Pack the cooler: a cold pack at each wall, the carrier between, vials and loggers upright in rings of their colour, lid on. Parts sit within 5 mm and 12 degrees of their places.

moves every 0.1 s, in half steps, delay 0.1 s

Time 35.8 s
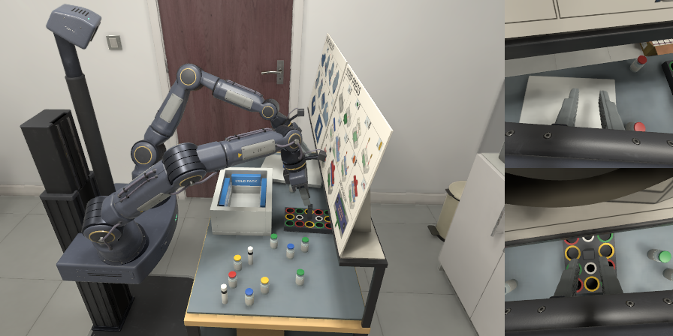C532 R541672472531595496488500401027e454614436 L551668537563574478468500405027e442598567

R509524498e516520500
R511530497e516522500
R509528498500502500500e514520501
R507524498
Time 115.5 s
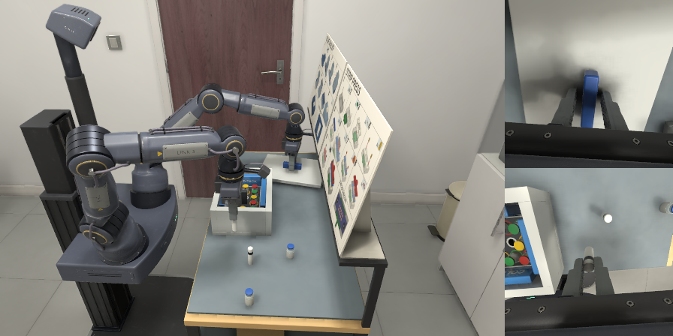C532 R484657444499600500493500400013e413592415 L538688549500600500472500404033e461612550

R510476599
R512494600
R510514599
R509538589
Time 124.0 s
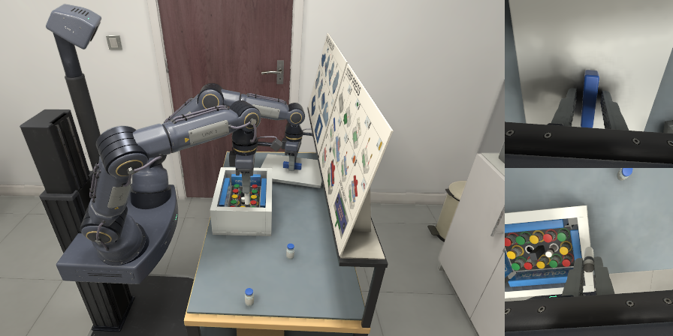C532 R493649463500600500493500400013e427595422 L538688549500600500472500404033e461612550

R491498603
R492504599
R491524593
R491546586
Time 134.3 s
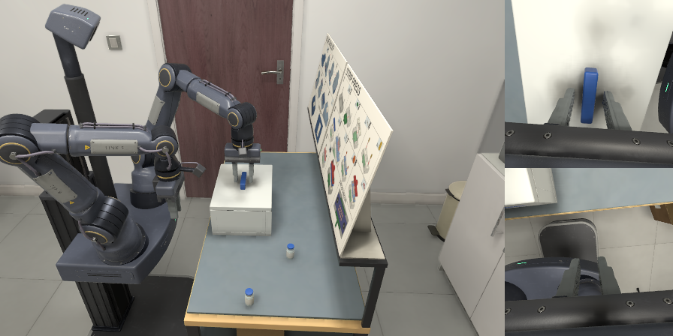C532 R442661445500600501492501400023e368588422 L490661489499600500400499507039e432590542

L469430535
L460436546
L460450544500500500500
L467466535
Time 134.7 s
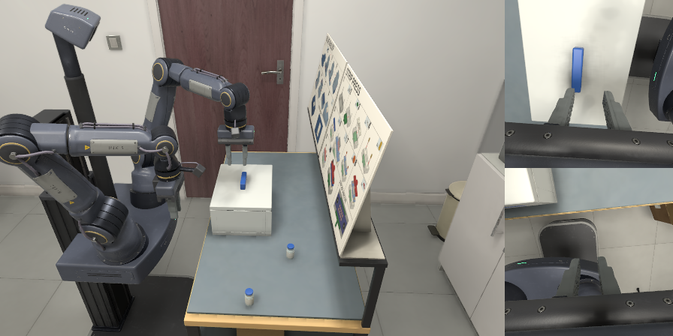C532 R442661445500600501492501400023e368588422 L483647497499600499400499507039e424586551

L480482522
hold
L498498501
hold
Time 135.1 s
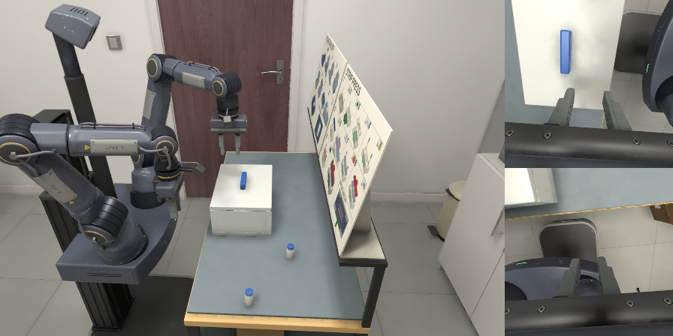C532 R442661445500600501492501400023e368588422 L479644501499600500400499507039e421585553

hold
hold
hold
hold
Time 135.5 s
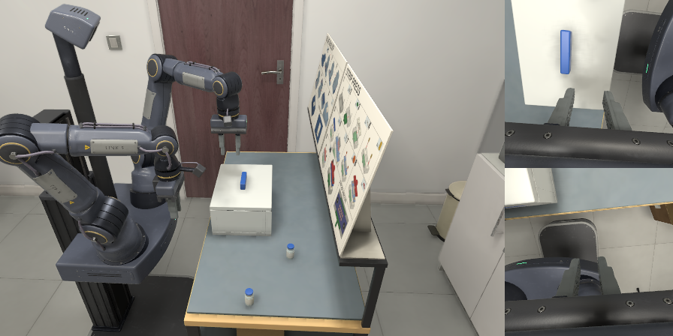C532 R442661445501600501492501400023e368588422 L480644501499600500400499507039e421585553

hold
hold
hold
hold
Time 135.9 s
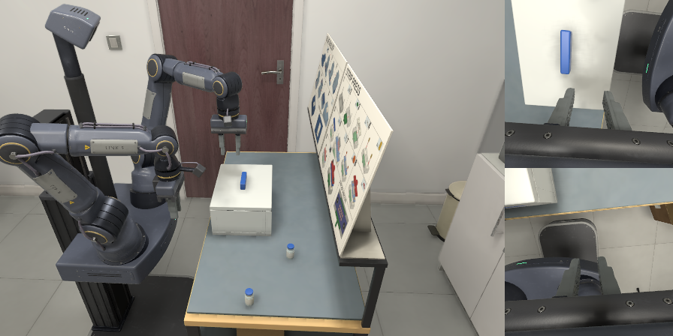C532 R442661445501600501492501400023e368588422 L480644501499600500400499507039e421585553

done
